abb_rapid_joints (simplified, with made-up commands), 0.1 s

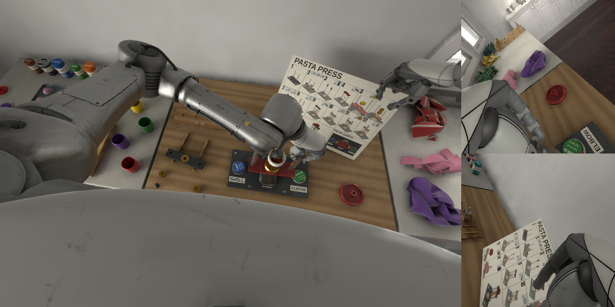R joints 11 59 1 130 69 -80 5, 528 -369 1155, 1 0 -100, 82 58 1, 14, tips 15 30 134, 17 72 136, 7 47 80, -11 44 72. L joints 66 20 -92 117 39 -48 32, 383 -183 1010, 2 -3 -100, 0 100 -3, 8, tips 16 -33 134, 17 -64 135, 7 -49 66, -11 -47 60. Torso joints 907. Base. Head 9 66. Camera 114 6 1582, 40 6 -91, 15 -99 0
T_ROB_R: MoveAbsJ [10.9,59.2,0.7,129.5,68.8,-80.3,5.1], v10, fine, tool0;
T_ROB_R: g_MoveTo 13.7;
T_ROB_R: Set_thumb [15.1,29.6,133.9];
T_ROB_R: Set_index [16.6,71.8,135.6];
T_ROB_R: Set_middle [7.1,47.4,79.8];
T_ROB_R: Set_ring [-10.8,43.8,71.6];
T_ROB_L: MoveAbsJ [65.6,19.9,-92.3,116.9,39.1,-47.8,31.8], v10, fine, tool0;
T_ROB_L: g_MoveTo 7.8;
T_ROB_L: Set_thumb [15.6,-32.8,134.1];
T_ROB_L: Set_index [17.1,-64.5,134.6];
T_ROB_L: Set_middle [7.4,-49.1,66.4];
T_ROB_L: Set_ring [-10.7,-46.8,60.4];
Set_torso [907.0];
Set_base [0.0,0.0,0.0];
Set_head [8.7,65.8];

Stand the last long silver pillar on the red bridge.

T_ROB_R: g_MoveTo 13.9;
T_ROB_R: Set_thumb [15.3,29.5,134.0];
T_ROB_R: Set_index [17.0,72.1,135.6];
T_ROB_R: Set_middle [7.1,47.4,80.0];
T_ROB_R: Set_ring [-10.8,43.8,71.7];
T_ROB_L: MoveAbsJ [65.6,19.8,-92.3,116.9,39.2,-47.8,31.8], v10, fine, tool0;
T_ROB_L: g_MoveTo 14.6;
T_ROB_L: Set_thumb [14.7,-26.8,133.1];
T_ROB_L: Set_index [17.1,-72.5,134.6];
T_ROB_L: Set_middle [7.3,-48.6,67.7];
T_ROB_L: Set_ring [-10.7,-45.8,63.3];
Set_base [0.0,0.1,0.0];
